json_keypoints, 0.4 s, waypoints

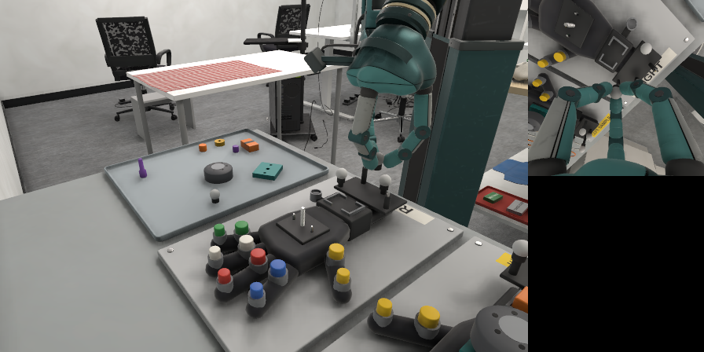R 116 401 130, 1 0 -100, -67 -74 -1, 12, tips 0 -15 151, 13 7 151, -12 7 151. Base. Camera 211 845 332, 12 -88 -47, -99 -12 -3
{"arm": {"points": [114.9, 401.1, 249.9, 126.7, 413.1, 130.0, 104.8, 389.1, 129.8], "thumb": [0.0, -14.8, 151.5], "index": [12.6, 7.3, 151.5], "middle": [-12.2, 7.1, 151.4]}, "base": [0.0, 0.0, 0.000]}

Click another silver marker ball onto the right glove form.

{"arm": {"points": [94.7, 401.7, 246.0, 101.2, 409.2, 125.9, 88.0, 394.0, 126.0], "thumb": [0.0, -6.9, 147.6], "index": [1.9, 1.0, 145.6], "middle": [-2.2, 0.6, 145.9]}}
